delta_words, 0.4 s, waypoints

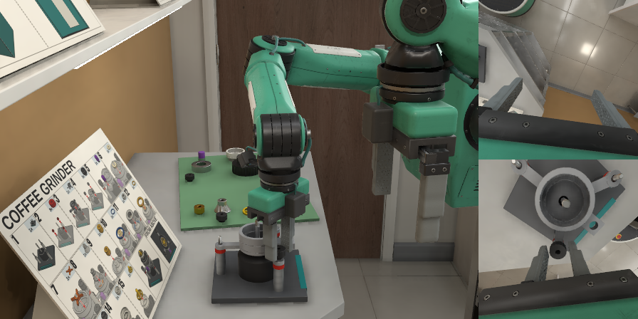R 57 481 870, -1 100 1, 69 0 73, 32. L 171 257 555, 0 100 0, 13 0 -99, 110. Camera 1457, -1 34 94, 100 3 0

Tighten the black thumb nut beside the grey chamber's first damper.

R left 1 up 1 tipaway 1 ccw 56 L right 0 tipaway 0
